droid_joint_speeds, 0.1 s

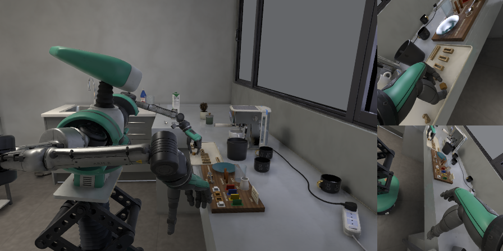R joints 70 116 -57 113 136 -74 -63, 330 -423 1041, 0 0 -100, 51 86 0, 96, tips 15 -12 123, 21 106 124, 4 106 125, -13 107 122, -28 104 102. L joints 67 99 -77 105 115 -40 -42, 432 434 874, 1 -1 -100, -83 55 -2, 14, tips 15 -27 124, 15 -67 125, 6 -44 74, -10 -40 66, -21 -39 60. Torso joints 237. Base. Camera 306 -933 1395, 6 97 -25, 100 -6 1

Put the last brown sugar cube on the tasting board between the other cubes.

[0.00, 0.00, 0.00, 0.00, 0.00, 0.00, 0.00, 0.00, 0.000, 0.000, 0.000, 0.000, 0.000, 0.000, 0.000, 0.000, 0.000, 0.000, 0.000, 0.000, 0.000, 0.000, 0.000, 0.00, 0.00, 0.00, 0.00, 0.00, 0.00, 0.00, 0.90, 0.000, 0.000, 0.000, 0.000, 0.000, 0.000, 0.000, 0.000, 0.000, 0.000, 0.000, 0.000, 0.000, 0.000, 0.000, 0.000, 0.000, 0.000, 0.00]
